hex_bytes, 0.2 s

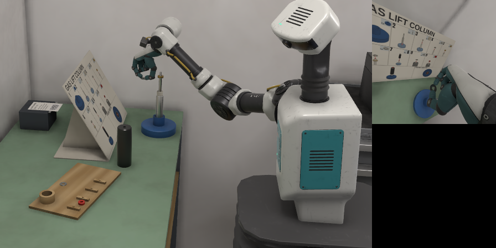R -116 656 1848, 3 100 -1, -76 3 65, 8, tips 18 31 107, 18 62 108, 6 46 62, -10 43 56, -22 42 51. Base. Camera 1692, 2 41 91, 100 -5 0

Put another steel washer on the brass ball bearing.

5D284975D7D380B705FFF800800800800800800800800800800800800800800800800800800
